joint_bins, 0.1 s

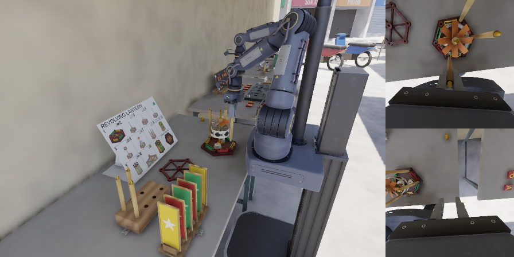R joints 14 -4 2 106 -21 74 -7, 340 -351 1148, 0 0 -100, 0 -100 0, 28. L joints -95 45 -59 116 26 55 8, 278 -31 1038, 0 2 -100, -24 -97 -2, 13. Torso joints 585. Base. Camera 8 988 1460, 40 -81 -43, -90 -43 -2

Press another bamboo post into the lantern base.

128 128 128 128 128 128 128 64 133 134 141 119 127 126 137 0 128 128 128 128
